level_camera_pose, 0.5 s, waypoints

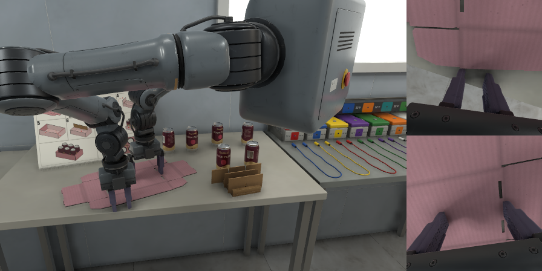R -194 496 887, 0 100 0, 87 0 50, 93. L -236 498 701, 3 100 0, 93 -3 37, 32. Base. Camera 511, 1 36 93, 100 -2 0
R451624472500600500587500550093 L441624425503600500593497537032 B500500500

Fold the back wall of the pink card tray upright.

R453627472501600500585499552094 L441624428487599494591514540032
